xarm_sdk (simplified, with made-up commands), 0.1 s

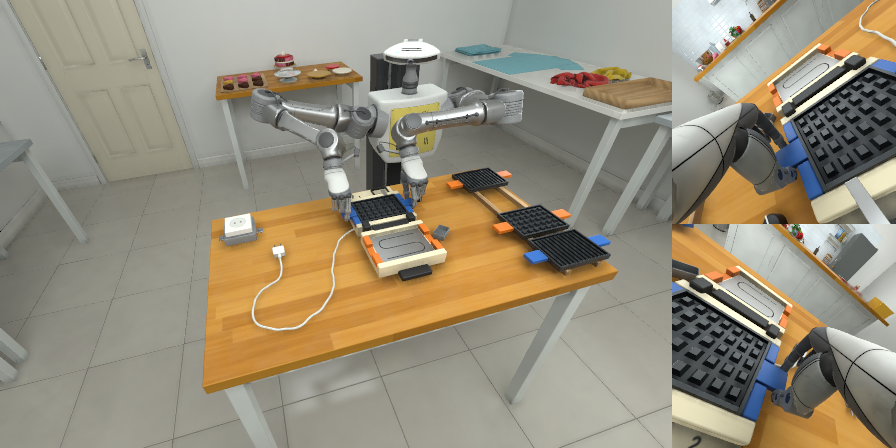R 516 -426 849, 4 -1 -100, 100 -9 4, 16, tips 15 30 133, 18 76 135, 7 49 68, -11 47 60. L 516 -194 847, 1 0 -100, -100 -4 -1, 17, tips 15 -28 134, 17 -74 135, 7 -49 68, -12 -47 60. Base. Camera 1361 -637 1475, -78 17 -61, 25 97 -6
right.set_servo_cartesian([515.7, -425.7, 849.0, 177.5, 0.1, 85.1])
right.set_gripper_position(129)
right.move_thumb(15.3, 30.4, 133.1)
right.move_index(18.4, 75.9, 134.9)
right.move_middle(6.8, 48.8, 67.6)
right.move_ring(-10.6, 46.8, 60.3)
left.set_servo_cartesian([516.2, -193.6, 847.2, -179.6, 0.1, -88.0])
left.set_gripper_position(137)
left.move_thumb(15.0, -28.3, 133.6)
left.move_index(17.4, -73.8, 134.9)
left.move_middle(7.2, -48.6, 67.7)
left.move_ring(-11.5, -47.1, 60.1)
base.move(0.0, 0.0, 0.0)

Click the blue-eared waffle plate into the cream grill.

right.set_servo_cartesian([516.3, -425.2, 849.7, 177.5, 0.2, 85.2])
right.set_gripper_position(127)
right.move_thumb(15.4, 29.9, 132.9)
right.move_index(17.8, 77.2, 134.6)
right.move_middle(6.8, 48.1, 68.2)
right.move_ring(-10.6, 46.2, 60.4)
left.set_servo_cartesian([517.2, -194.1, 848.1, -179.6, 0.0, -87.8])
left.set_gripper_position(133)
left.move_thumb(15.1, -28.0, 133.4)
left.move_index(16.7, -75.1, 134.7)
left.move_middle(7.2, -48.1, 68.0)
left.move_ring(-11.0, -46.5, 60.2)
